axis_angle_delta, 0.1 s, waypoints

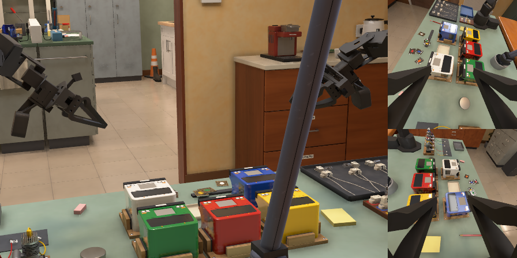R 296 -239 259, 22 74 -63, 97 -15 17, 48. L 351 203 250, -8 -75 -66, -99 -1 13, 66. Camera -676 387 494, 91 -35 -25, -36 -93 -2

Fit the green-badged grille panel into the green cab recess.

right position: 4.1 3.8 -2.9; rotation: -0.65 0.62 0.43 4.9
